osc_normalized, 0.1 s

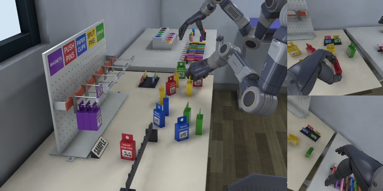R 462 -324 982, 0 0 -100, 100 0 0, 96, tips 15 -12 123, 21 106 124, 4 106 125, -13 107 122, -28 104 102. L 417 -120 851, 9 -59 -80, -99 -15 0, 41, tips 15 -17 125, 24 -72 126, 6 -73 125, -10 -40 65, -22 -39 59. Base. Camera 335 1330 1388, 21 -89 -40, -98 -22 -3

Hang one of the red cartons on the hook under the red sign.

[0.000, 0.000, 0.000, 0.000, 0.000, 0.000, -1.00, 0.000, 0.000, 0.000, 0.000, 0.000, 0.000, 0.000, 0.000, 0.000, 0.000, 0.000, 0.000, 0.000, 0.000, 0.000, 0.005, 0.005, 0.054, 0.002, 0.002, 0.014, 0.48, 0.005, -0.006, 0.000, 0.005, 0.014, -0.001, 0.000, 0.011, -0.001, 0.000, 0.000, 0.000, 0.000, 0.000, 0.000, 0.000, 0.000, 0.000]
